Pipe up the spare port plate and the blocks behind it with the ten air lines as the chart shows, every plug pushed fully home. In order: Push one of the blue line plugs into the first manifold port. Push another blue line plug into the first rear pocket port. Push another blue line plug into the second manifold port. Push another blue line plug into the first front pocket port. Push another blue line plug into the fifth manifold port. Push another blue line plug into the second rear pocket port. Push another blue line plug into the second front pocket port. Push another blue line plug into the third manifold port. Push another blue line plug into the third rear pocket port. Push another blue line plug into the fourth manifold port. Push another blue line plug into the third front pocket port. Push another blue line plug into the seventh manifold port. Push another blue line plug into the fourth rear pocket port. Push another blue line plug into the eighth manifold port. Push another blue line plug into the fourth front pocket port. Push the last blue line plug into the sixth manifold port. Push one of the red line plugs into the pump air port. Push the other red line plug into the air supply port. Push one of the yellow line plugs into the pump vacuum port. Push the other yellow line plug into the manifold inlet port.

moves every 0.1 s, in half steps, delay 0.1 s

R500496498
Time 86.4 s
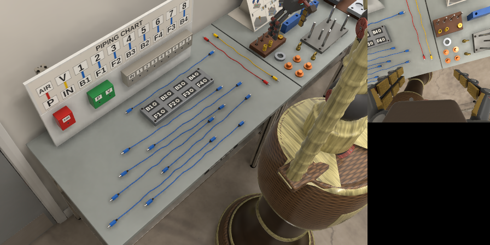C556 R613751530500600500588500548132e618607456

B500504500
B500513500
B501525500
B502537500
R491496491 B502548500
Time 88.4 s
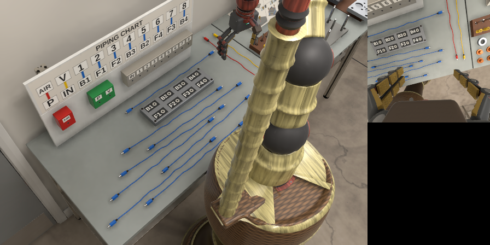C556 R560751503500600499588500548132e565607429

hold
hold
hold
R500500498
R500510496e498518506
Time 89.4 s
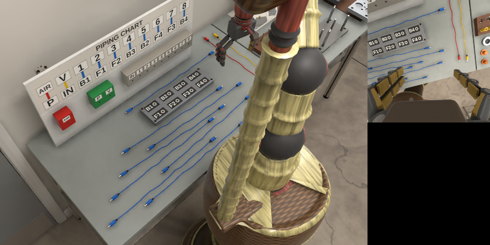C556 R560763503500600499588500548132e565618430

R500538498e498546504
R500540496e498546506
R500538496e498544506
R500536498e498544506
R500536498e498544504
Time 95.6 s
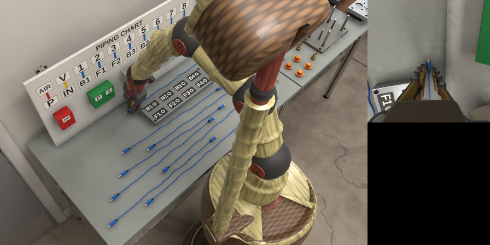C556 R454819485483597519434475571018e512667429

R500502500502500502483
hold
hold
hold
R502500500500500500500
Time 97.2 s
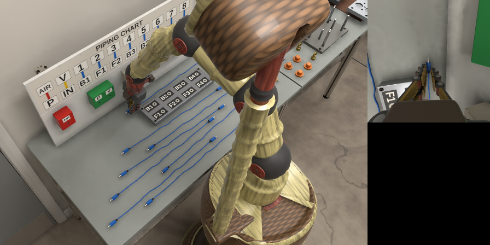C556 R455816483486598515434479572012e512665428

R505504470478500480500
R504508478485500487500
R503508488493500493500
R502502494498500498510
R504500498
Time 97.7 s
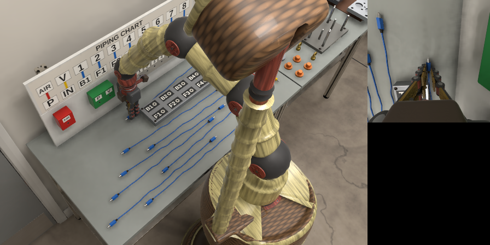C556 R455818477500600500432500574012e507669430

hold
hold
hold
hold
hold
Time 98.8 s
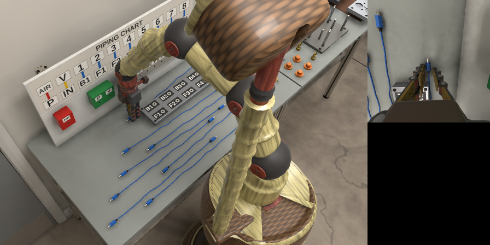C556 R455820477500600500431499572022e507670431

R502502498500498500478
hold
hold
hold
R502502500500500502500
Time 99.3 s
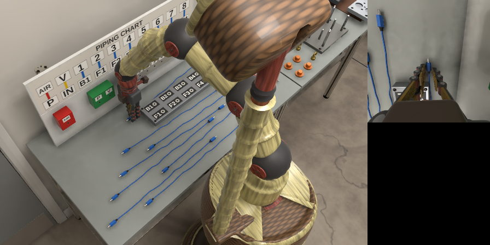C556 R455820476500600500430500572017e507670431

R502500500
hold
hold
hold
hold
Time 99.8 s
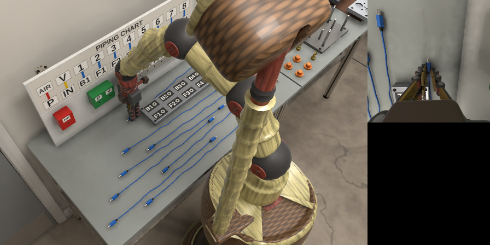C556 R455820476500600500430500572013e507671431

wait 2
R502492500
R502482500
R504464498
R506448497
R512430495
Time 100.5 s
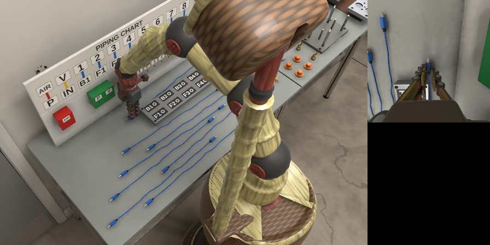C556 R455814476499600500430499572013e509666429

R521416494
R531404491
R541396487
R545394488498504498500
R547398490498510498500
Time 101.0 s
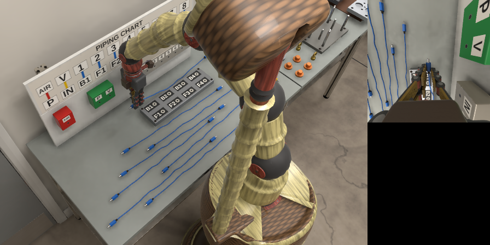C556 R462792474498600500430499572013e519654422

R543418496498524498500
R538438501498540498500
R531462509498556498500
R525476514500566498500
R523484514500572498500
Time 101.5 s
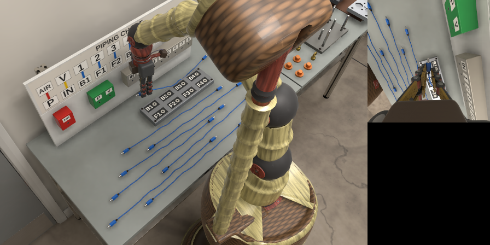C556 R472776474499600500459500591013e531643414

R523484516500572500500
R525484516500572500500
R525484516500574500500
R523484514500574500500
R523486516500572500500
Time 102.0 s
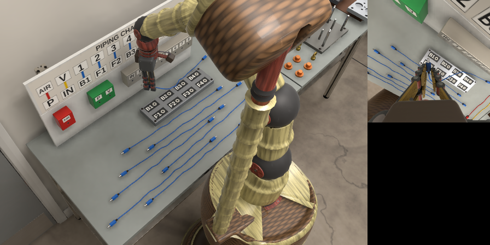C556 R478772479500600500532500595013e535641414

R519488518500566500500
R514494519500560500500
R504506520500546498500
R492520525500530500500
R480530528502514500500
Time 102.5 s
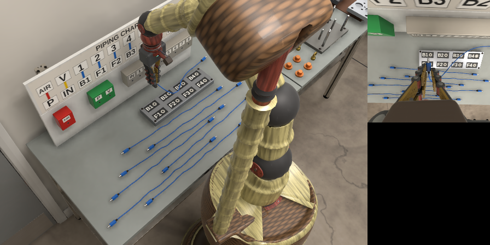C556 R479773485501600500572500569013e534643418

R475538530
R476536528
R482530523500500502500
R489518515
R493510509
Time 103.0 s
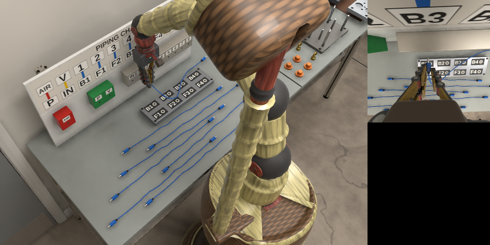C556 R473782492501600500573500568013e527650426

R498504504
hold
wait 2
R502496502
R499498506
R495500512
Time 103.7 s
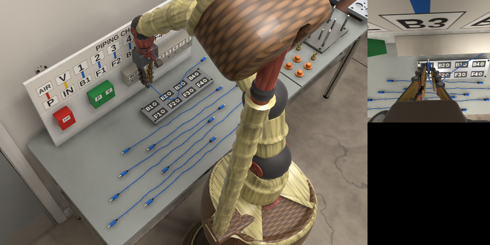C556 R472783492500600500573500568013e527651427

R493500513
R493498511
R493496509502502500500
R493494509
R491494511502500502500
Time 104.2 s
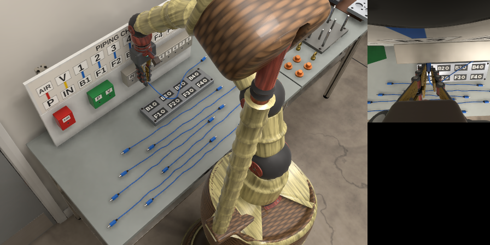C556 R470784496501600500574500568013e525653429

R489492515
R489492515
R489492515504500504500
R489492515
hold
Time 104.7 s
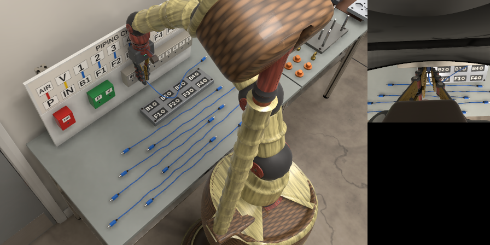C556 R468784498501600499574500568013e523655431

hold
R498494504
R502494500502500502500
R504494498
hold
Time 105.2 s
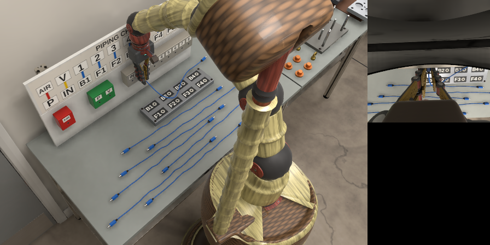C556 R468784497500600500573500568013e523655431

hold
R504494498502500500510
hold
hold
hold
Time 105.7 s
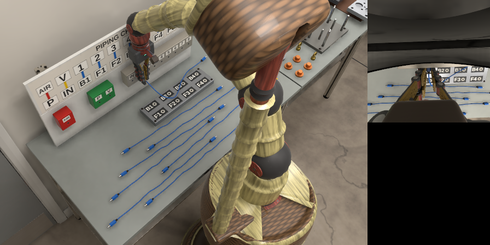C556 R468784498500600501573499568016e524654430

R502498498
hold
R502494498
R506484497
R513466491
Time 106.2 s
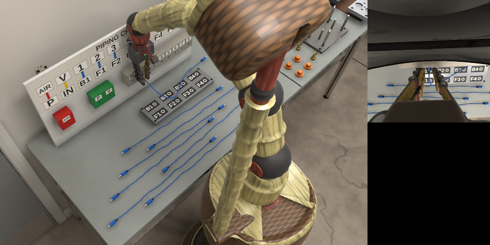C556 R468783497500600501573499568023e524653429

R524446480
R538438475500506500500
R554442478500514500500
R568462498498524500500
R582488527500538500500
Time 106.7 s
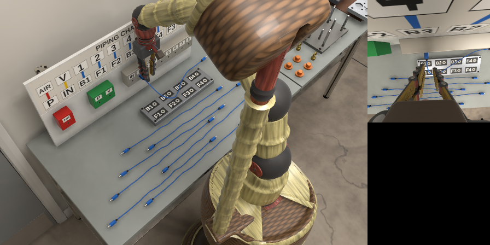C556 R476772493500600501577499564023e532646422

R590512554500552498500
R592526570500560498500
R594534578500564498500
R596534578502564498500
R598534578504564498500
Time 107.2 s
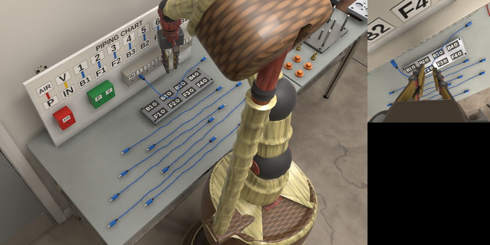C556 R501776509501600501599499517023e541648432

R598532578504566500500
R598534578504566500500
R596534580504564498500
R588536580504560498500
R578536577504554498500
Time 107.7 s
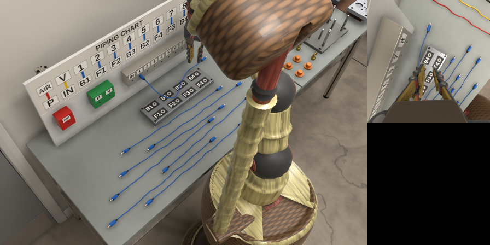C556 R527786530502600502591499458023e550657447

R560540575504542498500
R538544575504528498500
R516548574504516498500
R500548572
R492546568
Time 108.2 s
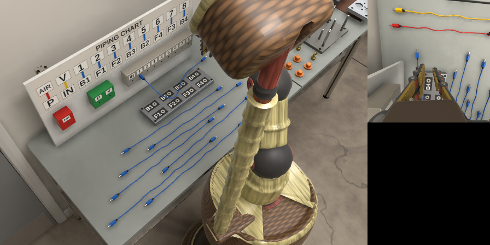C556 R538798550503600502575499434023e552673463

R491542561
R492532547
R493520530
R495508516
hold
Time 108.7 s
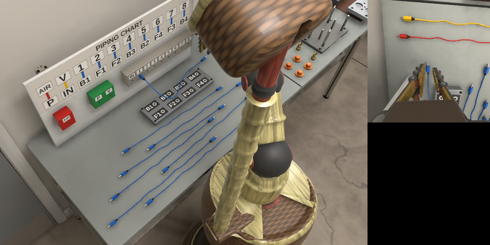C556 R537808563503600502575499434023e551685471

hold
hold
hold
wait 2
R496496496
hold
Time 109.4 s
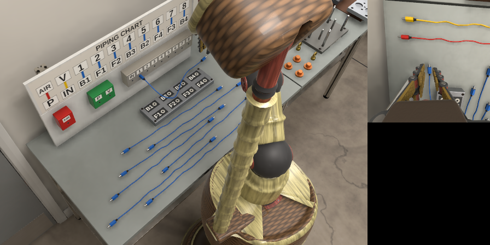C556 R537808564503600503575500434023e551685471

hold
hold
R493506489
R486516479
R482528470
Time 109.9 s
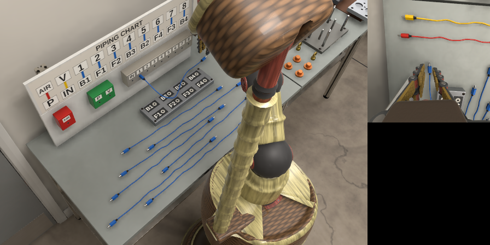C556 R535810562503600503575499434023e550685471

R482532472500500502500
R488534481
R495530492
R498522496
R500512498
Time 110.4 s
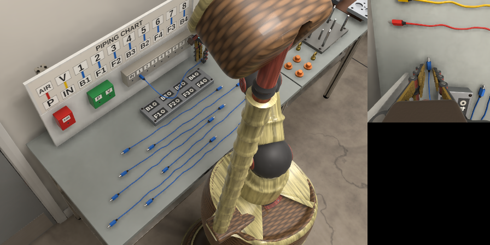C556 R532819558503600503575500434023e548688471

R500504498
hold
hold
R500500498500500498478
hold
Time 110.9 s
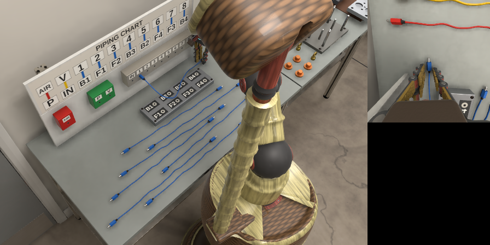C556 R532820558502600503575500434023e548689472

hold
hold
hold
hold
hold
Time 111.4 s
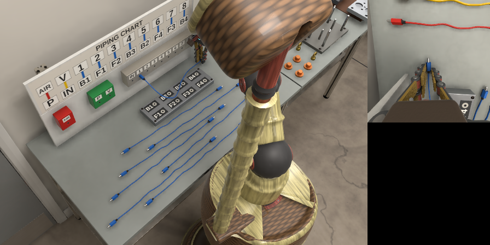C556 R532820558503600503575500434014e548689472

R502498494500500500500
hold
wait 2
R500498498
hold
hold
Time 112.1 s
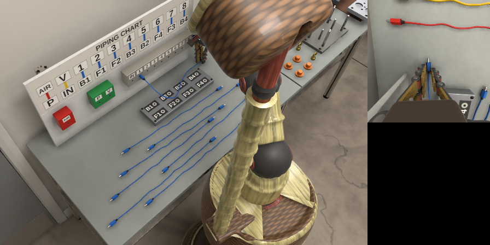C556 R533820558503600503575500434013e548689472

R500490498
R500480496
R507462491
R516450479
R533440461
R547442442
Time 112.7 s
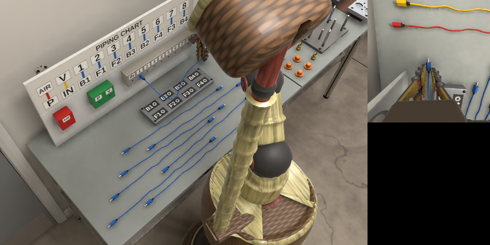C556 R536811554503600504575500434013e551680467

R554448426494502503500
R549456418487504509500
R527466416473506516500
R497472415462510525500
R471480417453514536500
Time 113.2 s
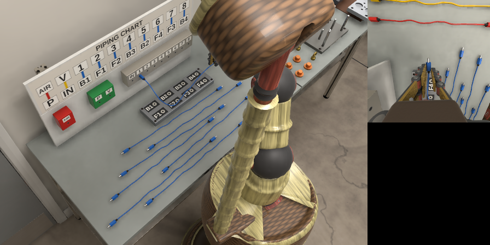C556 R545800533491599488572498431013e560667458

R455482418448518544500
R449482417450520550500
R447480417453524552500
R445480417457528555500
R440484421463530557500
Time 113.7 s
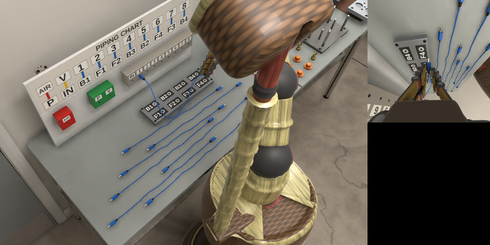C556 R531796512447573458558496419013e568673464

R434492428469536558500
R427498434473542556500
R423502437479546554500
R419506441488552551500
R418508445494558546500
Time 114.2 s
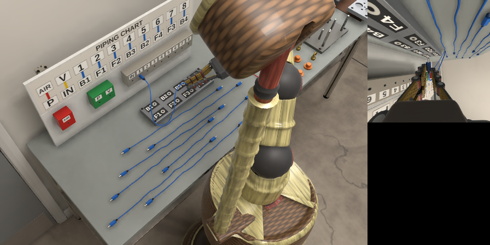C556 R514796497410533472530499404013e573680465

R420510447497560540500
R425514456499556530500
R431516466502546520500
R435518483503530512500
R438518495501516506500
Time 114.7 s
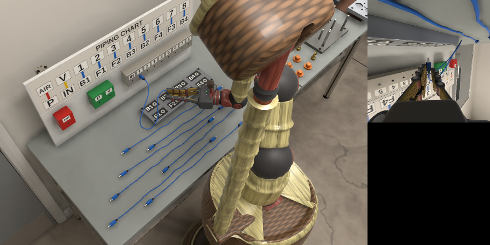C556 R494800486402506517483501401013e564690464

R444518503
R453514506500504502500
R467508505
R480504502
R490500499
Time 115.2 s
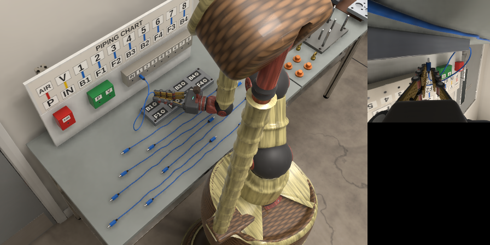C556 R481804488403504522478501402013e550697464

hold
hold
hold
hold
hold
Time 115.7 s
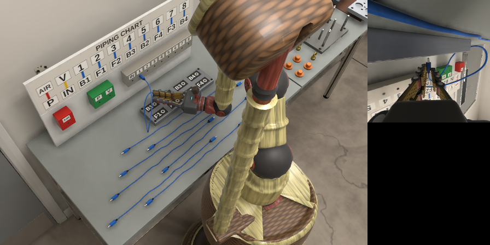C556 R481804488403504522478501402013e550697464

R504498500
hold
hold
hold
R500496498
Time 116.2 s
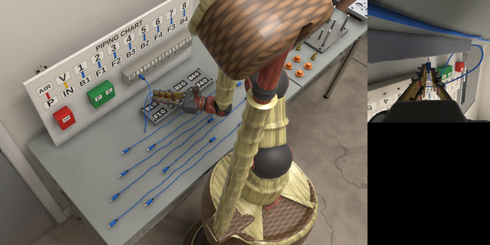C556 R481804488403504522478501402013e550697464

R500498498
R500502498
R502508498
R502512500
R502514500
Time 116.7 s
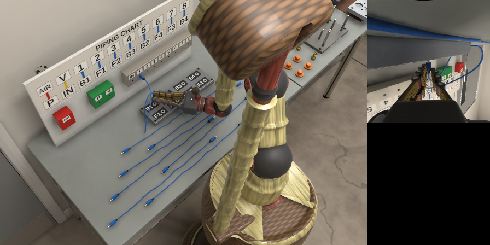C556 R481806488402504522478501402013e550699465

R502514498
R502514498
R502512498
R500514498500500498500
R500516498500500496500
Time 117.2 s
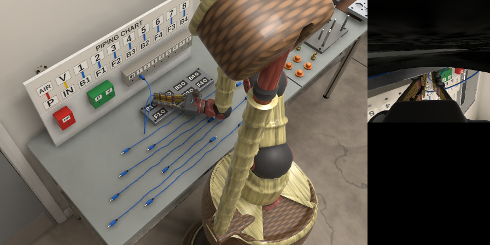C556 R482810488402503522478501402013e550703466

R500516498
R498516498
R498512498498500496500
hold
R500506498
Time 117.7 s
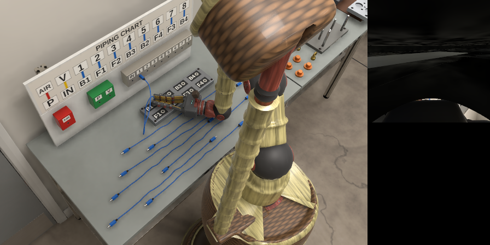C556 R481811488402504522479502402013e550705467

R500500498500500498500
R500496498
R500494498
hold
hold
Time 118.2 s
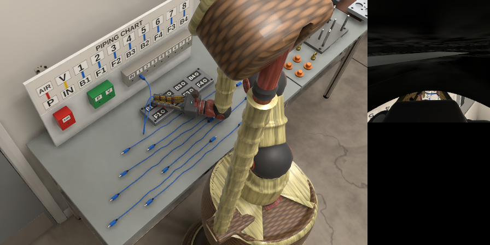C556 R481811488402505521479502402013e550704466

R500496498500500500510
hold
hold
hold
hold
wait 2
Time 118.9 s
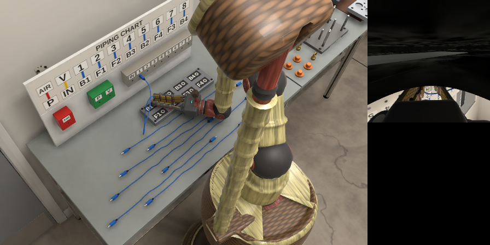C556 R481811488402505521479502402023e550703466

hold
R504496496
R512494495
R527488494
R545476490
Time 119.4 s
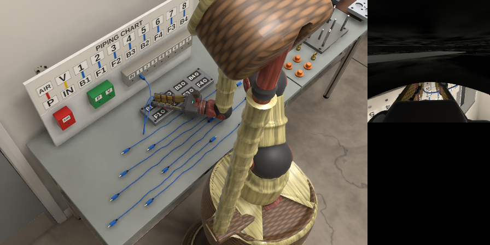C556 R483811488402505521479501402023e551703466

R559462487504496500500
R568444484510486497500
R562430483521470494500
R549416486531454491500
R537410489541440487500
